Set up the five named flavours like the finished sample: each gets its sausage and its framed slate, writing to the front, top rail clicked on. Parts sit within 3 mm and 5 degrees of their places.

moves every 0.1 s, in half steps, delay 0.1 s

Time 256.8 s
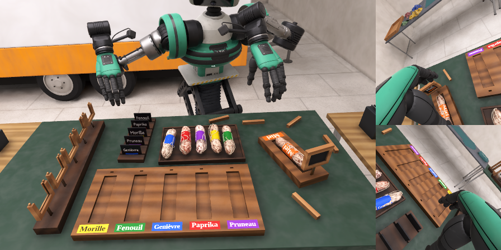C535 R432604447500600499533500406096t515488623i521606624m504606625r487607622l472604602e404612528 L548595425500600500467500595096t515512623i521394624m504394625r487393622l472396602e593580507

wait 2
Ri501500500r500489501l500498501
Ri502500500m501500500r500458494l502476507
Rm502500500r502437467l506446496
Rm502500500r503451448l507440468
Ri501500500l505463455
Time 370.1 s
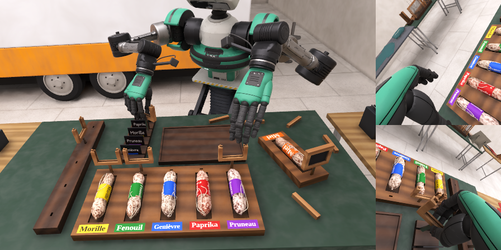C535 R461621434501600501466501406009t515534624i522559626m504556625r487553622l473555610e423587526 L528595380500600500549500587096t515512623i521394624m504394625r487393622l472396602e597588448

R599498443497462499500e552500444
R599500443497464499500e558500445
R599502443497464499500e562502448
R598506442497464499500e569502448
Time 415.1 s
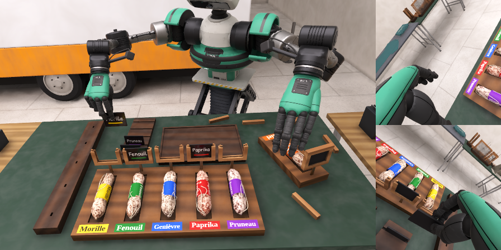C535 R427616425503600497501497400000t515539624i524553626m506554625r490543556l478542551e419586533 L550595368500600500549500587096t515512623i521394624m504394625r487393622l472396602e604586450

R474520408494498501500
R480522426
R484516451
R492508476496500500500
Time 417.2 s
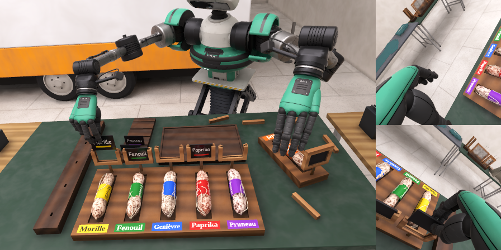C535 R422625408504600493500493400000t515539624i524553626m506554625r490543556l478542551e431588518 L550595368500600500549500587096t515512623i521394624m504394625r487393622l472396602e604587450

R500508500
hold
hold
hold
R500514500
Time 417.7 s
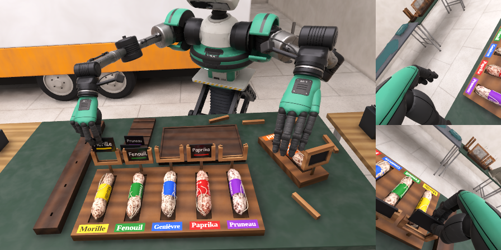C535 R422626408504600492500492400000t515539624i524553626m506554625r490543556l478542551e431588518 L550595368500600500549500587096t515512623i521394624m504394625r487393622l472396602e604587450

R500532500501500497500
R501546502
R501544502
R501538502
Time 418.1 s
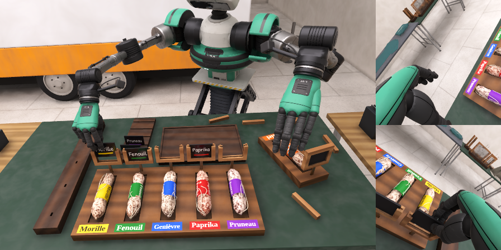C535 R422634408505600493500493400000t515539624i524553626m506554625r490543556l478542551e431592519 L550595368500600500549500587096t515512623i521394624m504394625r487393622l472396602e604587450

R500528500t501511496i498493497m500494497
R500516500t500504499i499498499m500498499
R500506500t500499500i500501500m500501500
Rt500499500i500501500m500502500
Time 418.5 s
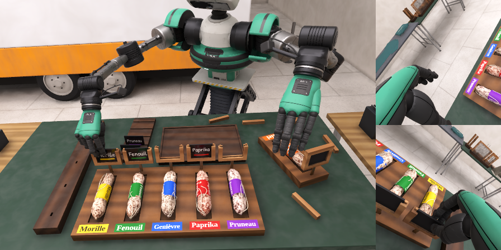C535 R422638408505600492500492400001t515538624i524554626m506554625r490543556l478542551e431594519 L550595368500600500549500587096t515512623i521394624m504394625r487393622l472396602e604586450

Rt500499500i500502500m500502500
Rt500498500i500502500m500502500
Rt500494500i500507500m500506500r500499501l500499501
Ri500507500m500506500r500499502l501498503
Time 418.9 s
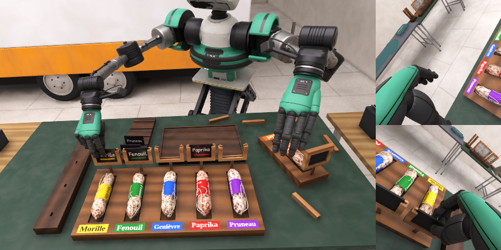C535 R422638408505600492500492400008t515535624i524557626m506558625r490543556l478541551e431594519 L550595368500600500549500587096t515512623i521394624m504394625r487393622l472396602e604587450

Rt500497500r500498506l501498505
Rt500499500r500499504
hold
Rr500498503l500500502
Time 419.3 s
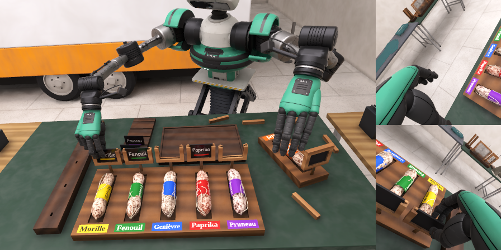C535 R422638408505600492500492400016t515532624i524563626m506562625r490541561l479539556e431594519 L550595368500600500549500587096t515512623i521394624m504394625r487393622l472396602e604587450

Rr500498503
Rr500499503l500500502
Rl500500502
Rr500501501
R501486502t500498500i500502500m500502500r500501501
R501466502r500501501
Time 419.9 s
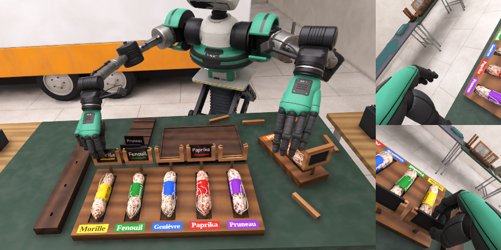C535 R422638408505600492500492400016t515532624i524563626m506562625r490540565l478539559e431594519 L550595368500600500549500587096t515512623i521394624m504394625r487393622l472396602e604587450

R501438502501500502500t500496500i500503500m500504500e497464499
R501416502501502502500
R507426519504504502500
R517470551504504502500
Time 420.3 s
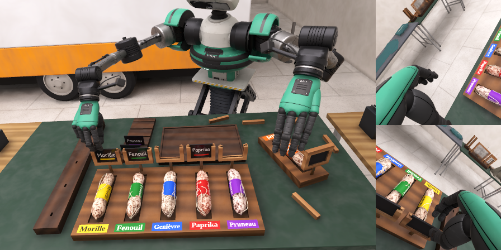C535 R422625408504600493499493400023t515528624i524566626m506566625r490540566l478539559e430587519 L550595368500600500549500587096t515512623i521394624m504394625r487393622l472396602e604586450

R524516577505504504500
R526544587506502501500
R530552587506502501500
R532556586506502501500e458520576
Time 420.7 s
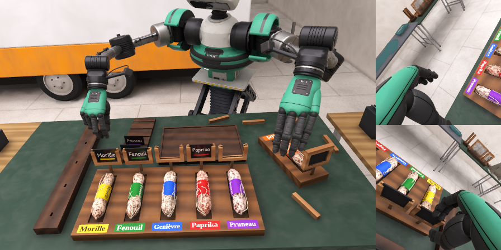C535 R427627423502600496497496400024t515527624i524566626m506567625r490540566l478539559e418592535 L550595368500600500549500587096t515512623i521394624m504394625r487393622l472396602e604587450

R532554586506504501500e464514574
R530554587
R528550579504502500500
R523542563504502500500
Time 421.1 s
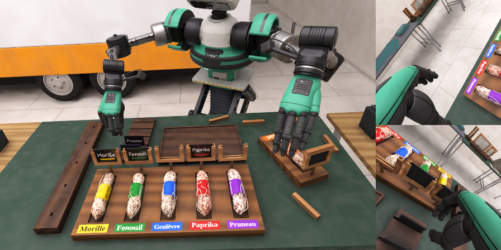C535 R433638440500600498495498400024t515527624i524566626m506567625r490540566l478539559e411595549 L550595368500600500549500587096t515512623i521394624m504394625r487393622l472396602e604587450

R516528542
R508514521503500501500
hold
hold
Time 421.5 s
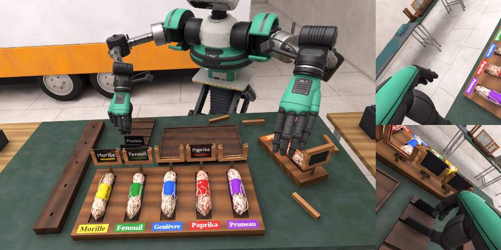C535 R436643448500600500494500400024t515527624i524566626m506567625r490540566l478539559e410596553 L550595368500600500549500587096t515512623i521394624m504394625r487393622l472396602e604587450

hold
R500512500505498497500t500501500i500499500
R502526499508496495500t501506499i500496499m500497499
R502540499508496495500t500502500i500497500m500498500
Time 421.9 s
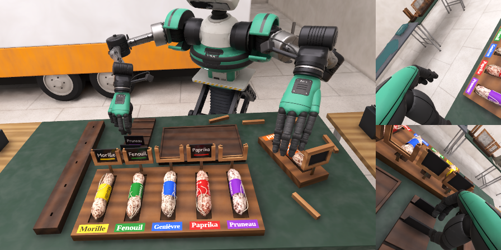C535 R436644448501600502495502400023t515528624i524565626m506566625r490540566l478539559e411597552 L550595368500600500549500587096t515512623i521394624m504394625r487393622l472396602e604587450

R499542498t500502500i500498500m500499500
R498540501t501508498i499496499m500496499r500500498l501500499
R500532500t500499500i500499500m500499500r499500500l500500501
R500520500t500504499i500497499m500497499r499500500l500500499
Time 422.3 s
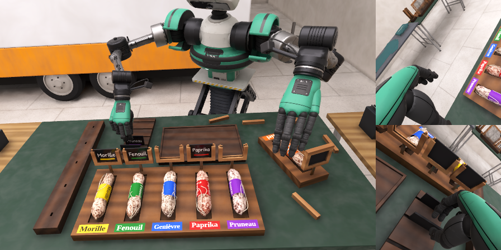C535 R436652448503600505496505400012t516534623i523561625m506563625r490540565l479539559e411599552 L550595368500600500549500587096t515512623i521394624m504394625r487393622l472396602e604587450

Rt499497502i500502501m500500501r500500501l500500501
Rt500502500i500499500m500499500
Rt500498501m500500501
Rt500504500i500495500m500496500
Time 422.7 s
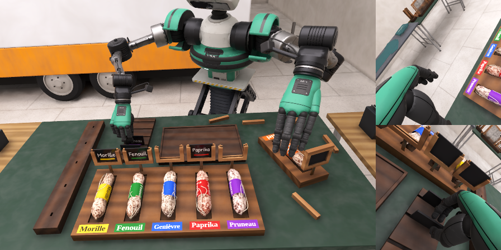C535 R436654447503600504496505400013t515533624i523561625m506562625r490540566l479539560e411600551 L550595368500600500549500587096t515512623i521394624m504394625r487393622l472396602e604587450

R501500502m500496500
Rt500504500i500495500m500495500
Rt500504500i500495500m500495500
Rt500504500i500495500m500495500
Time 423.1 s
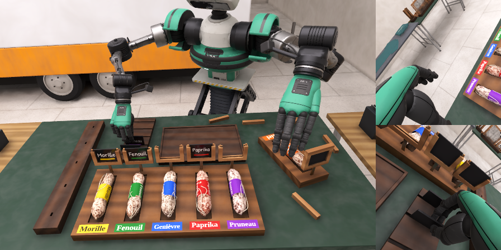C535 R436654448503600504496505400004t515537624i524556625m506557625r490540566l479539560e411600552 L550595368500600500549500587096t515512623i521394624m504394625r487393622l472396602e604587450

Rt500501500i500498500m500495500
Rt500503499i500498499m500499499
Rt501510496i499495498m500497498r500500498l500500498
Rt502517494i498492497m499495497r500500497l501500497
